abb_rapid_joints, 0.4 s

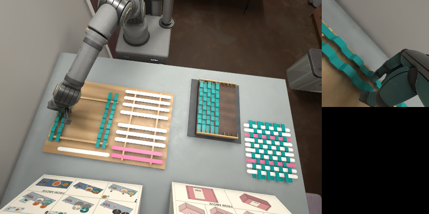R joints -3 44 -28 74 -20 57 86, 545 -230 40, 0 0 -100, -4 -100 0, 12, tips 13 22 105, 13 56 105, 6 37 62. Torso joints 476. Base. Camera 708 170 690, -33 1 -94, -10 99 5
MoveAbsJ [-3.4,44.3,-28.0,74.4,-20.1,57.1,86.0], vmax, fine, tool0;
g_MoveTo 11.5;
Set_thumb [13.0,22.2,105.1];
Set_index [13.0,56.1,105.5];
Set_middle [5.8,36.6,62.2];
Set_torso [476.3];
Set_base [0.0,0.0,0.0];

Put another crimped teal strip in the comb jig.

MoveAbsJ [-4.1,45.0,-28.1,75.1,-20.1,56.4,87.4], vmax, fine, tool0;
Set_thumb [12.8,22.3,105.1];
Set_middle [5.8,36.6,62.3];
Set_base [0.1,-0.1,0.0];
